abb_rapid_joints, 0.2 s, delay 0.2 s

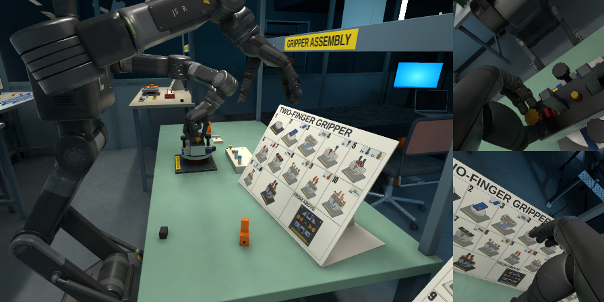R joints 99 71 -79 93 80 -75 23, 510 -419 329, 0 0 -100, 100 0 0, 96, tips 15 -12 123, 21 106 124, 4 106 125, -13 107 122, -28 104 102. L joints 85 -3 -96 62 122 -98 -115, 377 -65 133, 0 0 -100, 100 0 0, 20, tips 22 -28 124, 22 -65 125, 5 -62 124, -9 -42 56, -22 -42 51. Torso joints 370. Base. Camera 296 -995 429, 19 92 -35, 98 -20 0
T_ROB_R: MoveAbsJ [98.9,70.9,-78.6,93.4,79.7,-75.1,22.9], vmax, fine, tool0;
T_ROB_R: g_MoveTo 96.0;
T_ROB_R: Set_thumb [15.0,-12.0,123.1];
T_ROB_R: Set_index [21.1,105.7,124.2];
T_ROB_R: Set_middle [4.0,106.2,125.3];
T_ROB_R: Set_ring [-12.5,106.7,121.6];
T_ROB_R: Set_little [-28.1,104.4,102.2];
T_ROB_L: MoveAbsJ [85.1,-2.9,-96.3,61.8,121.8,-98.2,-114.7], vmax, fine, tool0;
T_ROB_L: g_MoveTo 19.9;
T_ROB_L: Set_thumb [22.0,-28.3,124.3];
T_ROB_L: Set_index [21.9,-64.8,124.8];
T_ROB_L: Set_middle [5.3,-61.5,124.0];
T_ROB_L: Set_ring [-9.1,-41.7,56.4];
T_ROB_L: Set_little [-21.7,-41.7,50.7];
Set_torso [370.1];
Set_base [0.0,0.0,0.0];

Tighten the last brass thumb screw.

T_ROB_R: MoveAbsJ [98.9,70.9,-78.7,93.3,79.7,-75.1,22.8], vmax, fine, tool0;
T_ROB_R: Set_thumb [14.9,-11.9,123.1];
T_ROB_L: MoveAbsJ [85.1,-3.0,-96.3,61.6,121.8,-98.3,-114.8], vmax, fine, tool0;
T_ROB_L: g_MoveTo 32.8;
T_ROB_L: Set_thumb [15.7,-23.0,124.7];
T_ROB_L: Set_index [22.8,-69.5,124.8];
T_ROB_L: Set_middle [6.3,-70.5,125.0];
T_ROB_L: Set_ring [-10.2,-39.8,64.2];
T_ROB_L: Set_little [-20.8,-38.9,57.8];
Set_base [0.0,-0.1,0.0];
